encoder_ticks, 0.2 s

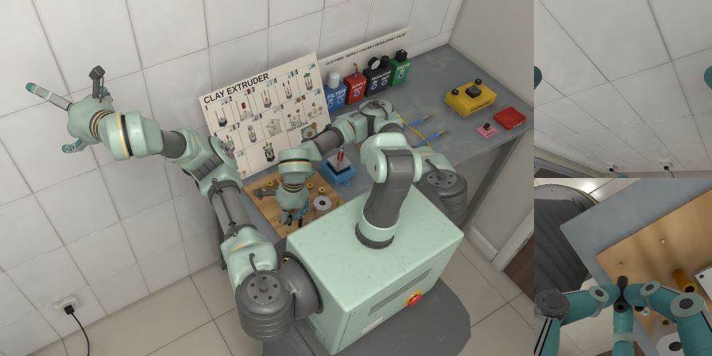R joints 71 25 -88 126 -146 116 -59, 353 -68 90, 0 0 -100, 50 -87 0, 6, tips 0 -12 145, 8 5 145, -10 6 145. L joints 84 -16 34 120 21 -144 101, 572 357 542, 91 24 -35, 25 -97 -2, 142, tips 0 82 147, 71 -41 147, -71 -41 147. Torso joints 448. Base. Camera -254 419 1236, 52 -35 -78, -54 -84 1
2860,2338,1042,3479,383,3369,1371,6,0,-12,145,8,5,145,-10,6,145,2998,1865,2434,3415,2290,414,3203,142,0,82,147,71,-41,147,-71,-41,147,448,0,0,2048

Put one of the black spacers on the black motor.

2929,2390,1088,3509,464,3397,1339,0,0,0,139,-7,-4,134,5,-3,135,2998,1864,2434,3415,2289,414,3203,142,0,82,147,71,-41,147,-71,-41,147,448,0,0,2048
